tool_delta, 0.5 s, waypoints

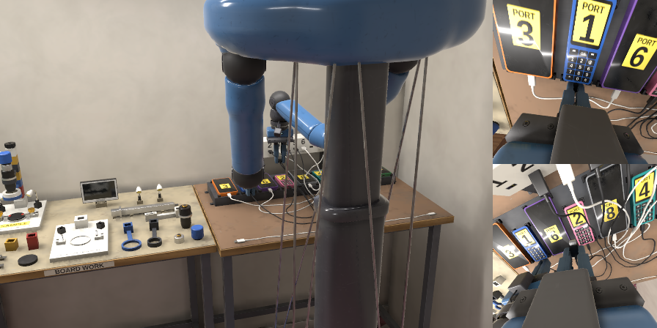R 109 646 1834, 0 100 0, 100 0 5, 15. L -4 740 1751, 0 100 0, 97 0 24, 8. Base. Camera 1608, -1 34 94, 100 3 0

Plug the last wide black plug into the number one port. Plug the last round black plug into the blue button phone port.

R503499502500500500485 L496500500499501500492 B501500500
